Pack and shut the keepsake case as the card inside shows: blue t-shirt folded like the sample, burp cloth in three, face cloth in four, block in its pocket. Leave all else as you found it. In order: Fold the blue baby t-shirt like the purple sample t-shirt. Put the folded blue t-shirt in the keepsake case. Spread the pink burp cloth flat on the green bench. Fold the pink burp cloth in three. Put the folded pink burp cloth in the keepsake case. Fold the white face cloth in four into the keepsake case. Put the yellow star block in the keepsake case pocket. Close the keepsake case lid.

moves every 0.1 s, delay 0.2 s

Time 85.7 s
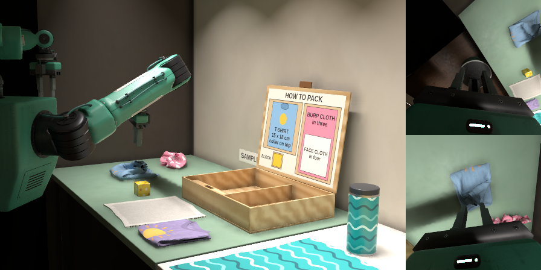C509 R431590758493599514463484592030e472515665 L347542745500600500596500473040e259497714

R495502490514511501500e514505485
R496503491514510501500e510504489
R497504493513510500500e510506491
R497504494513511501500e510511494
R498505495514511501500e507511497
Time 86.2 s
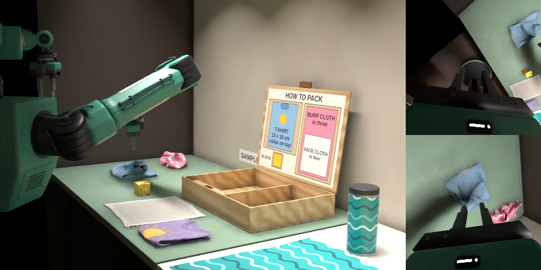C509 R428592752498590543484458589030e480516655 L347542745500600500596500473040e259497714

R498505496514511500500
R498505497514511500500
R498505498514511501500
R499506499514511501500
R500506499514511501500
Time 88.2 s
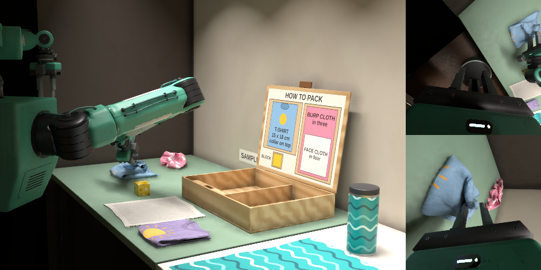C509 R428606758520560577515420558030e482534663 L347542745500600500596500473040e259497714

R500503505
hold
hold
R499498498500500500494
hold
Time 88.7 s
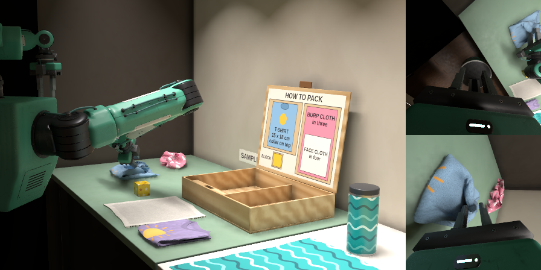C509 R429609762520560577515420558027e481536665 L347542745500600500596500473040e259497714

R500499499
hold
R500499500500500500493
Re497498503
R499499499
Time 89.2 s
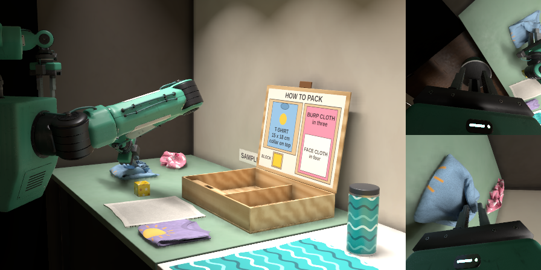C509 R429609762520560577515420558021e481536665 L347542745500600500596500473040e259497714

hold
hold
R500499499500500500494
hold
hold
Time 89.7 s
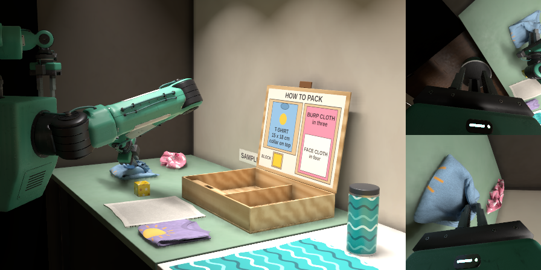C509 R429609762520560577515420558014e481535665 L347542745500600500596500473040e259497714

hold
R500499499500500500495
hold
hold
hold
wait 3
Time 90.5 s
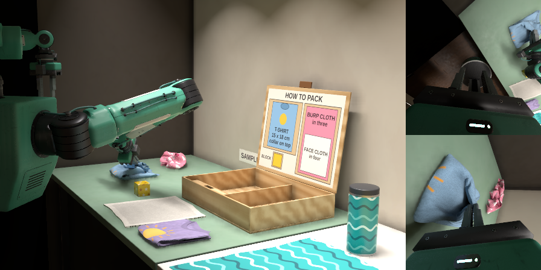C509 R429609762520560577515420559003e481535665 L347542745500600500596500473040e259497714

R501495501495500501500
R502491503489501503500
R501489505487501503500
R501491505487500503500
R501493506486500504500
R502495506486500504500e488489508
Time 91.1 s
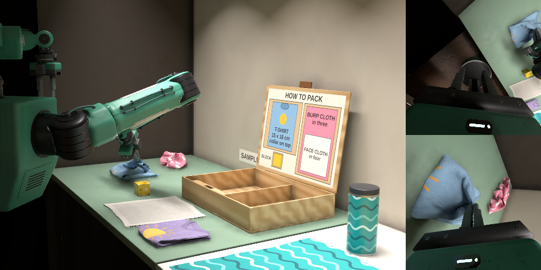C509 R430606764518572567518431570003e479529665 L347542745500600500596500473040e259497714

R502497507485500503500
R502498509484500504500
R502499510483500504500
R503499510483500504500
R502499510484500504500
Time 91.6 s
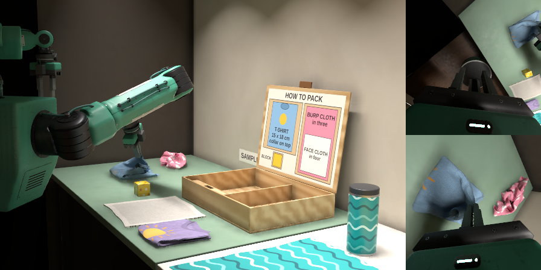C509 R431604768512589543523455586003e473525670 L346542745500600500596500473040e259497714

R501499510484500504500
R501501509484500504500
R501502508485500504500
R501505508486500504500
R501507507486500503500
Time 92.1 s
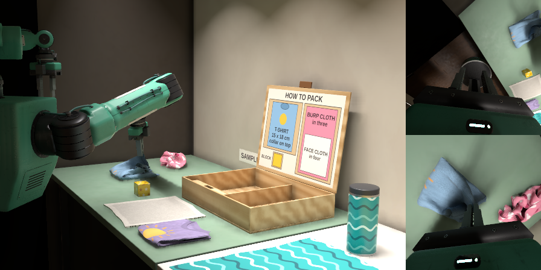C509 R432605774504599514525486596003e464531680 L346542745500600500596500473040e259497714

R501509507485500503500
R500510506486500503500
R500507502492501502500
R500501499
hold
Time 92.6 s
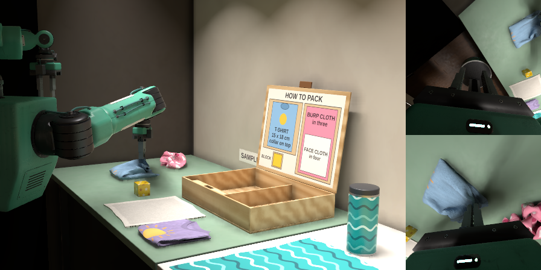C509 R433609778497599488525512596003e449542693 L346542745500600500596500473040e259497714

hold
hold
hold
R499505502499499500500
R498510505
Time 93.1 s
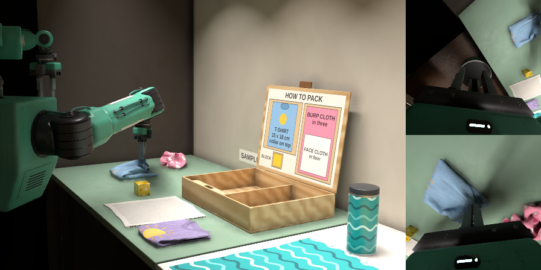C509 R433610778497599487526514596003e448543694 L346542745500600500596500473040e259497714

R497511506498500500500
R498508505
R499506502499500500500
R500504501499500500510
R500502500499500501504
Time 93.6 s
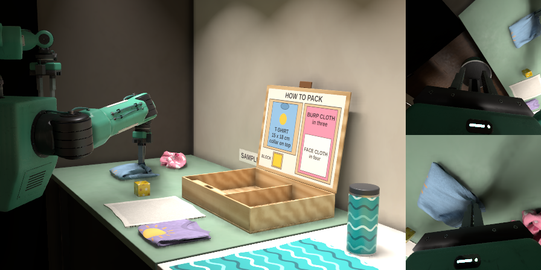C509 R432615782496599484525516595003e441549697 L346542745500600500596500473040e259497714

R499501499500500500503
R500499499
hold
R500499498
R500500499500500500503
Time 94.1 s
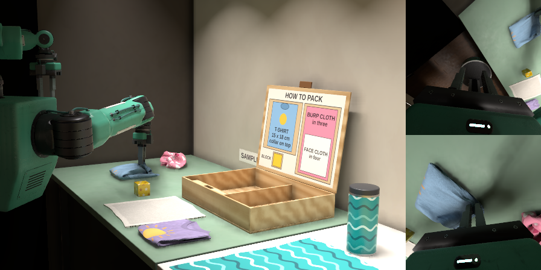C509 R432616782496599483525517595009e438551699 L346542745500600500596500473040e259497714

R501500501502500500500
R501499503504500499503
R502499506506500499500
R502500508506500499500
R502500507505500499500
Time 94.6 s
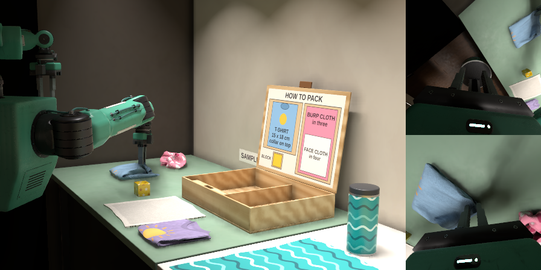C509 R433616784497599486525514596015e439551698 L346542745500600500596500473040e259497714

R500498505505500499505
R500491501505500499500
R500484498504500499503
R501477497503500499500
R499473496503500499500
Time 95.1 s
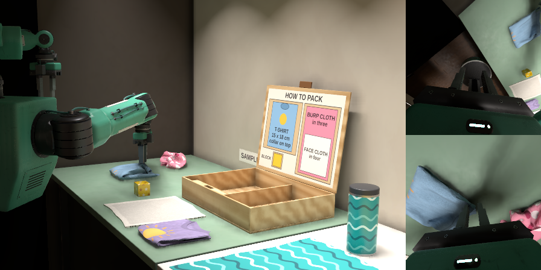C509 R433614787499600496525504597024e441549697 L346542745500600500596500473040e259497714

R499474494502497500500e505483495
R499477491501494500503
R499479487500492500500
R499480483500492500500
R499481478500492500500
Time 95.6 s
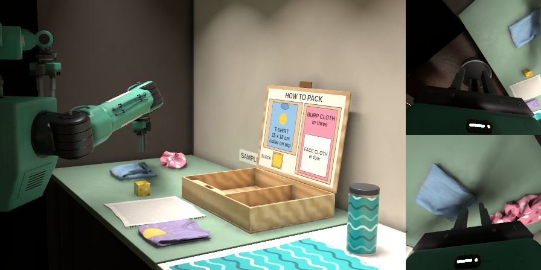C509 R433602785500600500519500598026e447538693 L346542745500600500596500473040e259497714

R498481475500492500503
R498481472500492500500
R498484472499493500500
R499490481499496501500
hold
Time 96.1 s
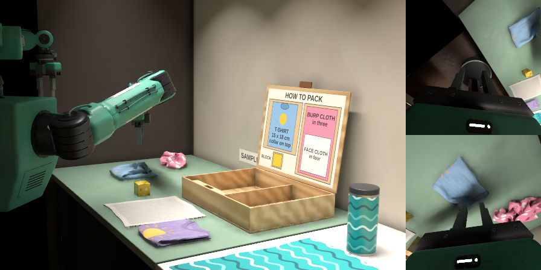C509 R432592772501600501504499600029e458529684 L346542745500600500596500473040e259497714

hold
hold
R497499497500492500507
R495500494500485500515
R495501493500483500500
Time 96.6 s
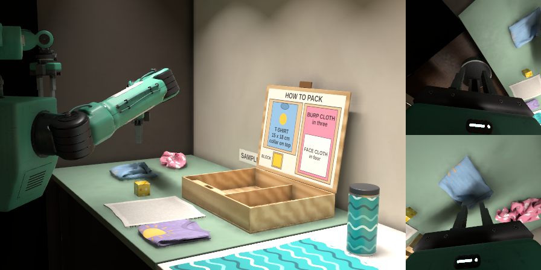C509 R431590769500600500500500600030e461527681 L346542745500600500596500473040e259497714

R495503494500483500507
R495504495500483500500e499501501
R496505495500483500507
R496505495500483500500
R496506495500483500507
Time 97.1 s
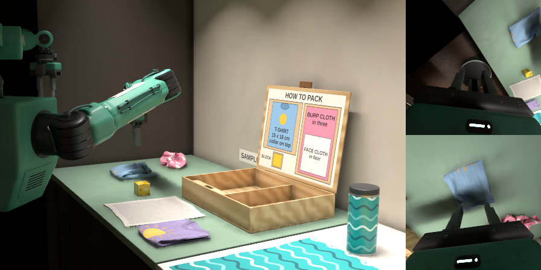C509 R429592767500600500471500596051e463527680 L347542745500600500596500473040e259497714

R496507495500483500500
R497508495500483500507
R497508496500483500500
R497509497500482500507
R498510497500483500500
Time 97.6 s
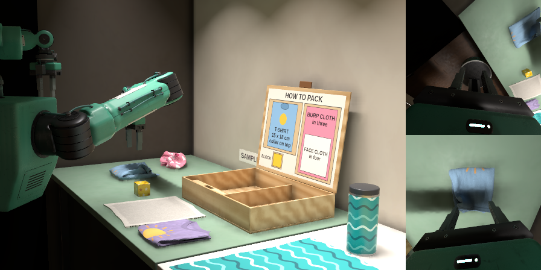C509 R427596765500600500442500581072e464530680 L346542745500600500596500473040e259497714

R498510497500483500507
R498510497500483500500
R498511498500483500508
R499512498500483500500
R499513498500484500500
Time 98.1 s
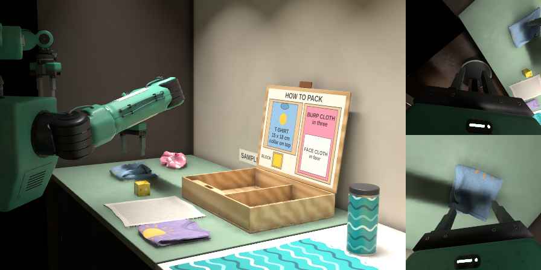C509 R426602764500600500418500558086e466534680 L346542745500600500596500473040e259497714

R500517498500490500500e498508504
R500521499
R500521499
R500520499
R500516499
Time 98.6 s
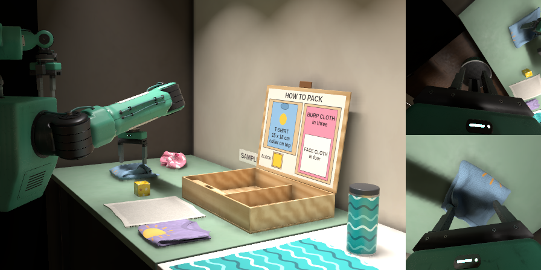C509 R426611763500600500408500538094e466538681 L346542745500600500596500473040e259497714

R500510499
R499507499
R499506499
R500504499
R500503499
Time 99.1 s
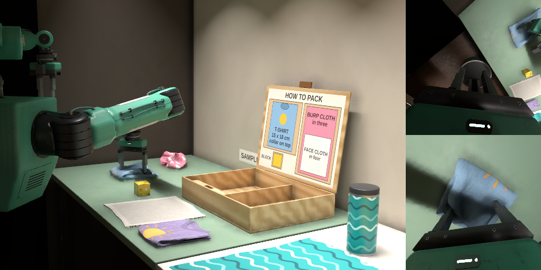C509 R426619763500600500408500538094e466542682 L346542745500600500596500473040e259497714

hold
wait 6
R500501499
R500502499
R500502499
R500502499
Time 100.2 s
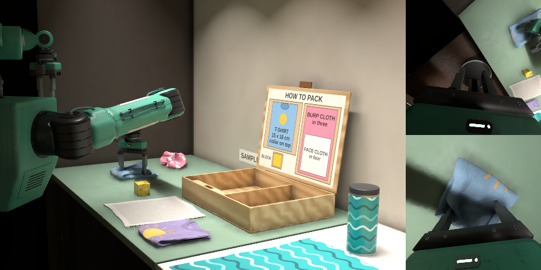C509 R426621763500600500408500538094e466543682 L346542745500600500596500473040e259497714

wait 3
R500501499500501500500
R500501499500506500500
R499502498500512500500
R499501497500514500500
R499501496500514500500
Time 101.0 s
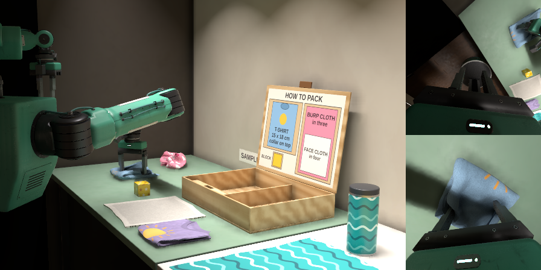C509 R426621763500600500409500542094e466544682 L346542745500600500596500473040e259497714

R498502495500515501500
R498501495500515501500
R498501494500515500500e499497500
R497502492500515500500e499496500
R496501491500515500500
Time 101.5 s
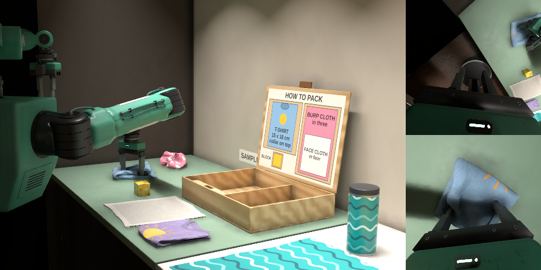C509 R425621762500600500422500562094e466543682 L346542745500600500596500473040e259497714

R496501491500515500500
R496502490500515500500
R496501489500514500500
R495501488500514500497
R495501488500515501509
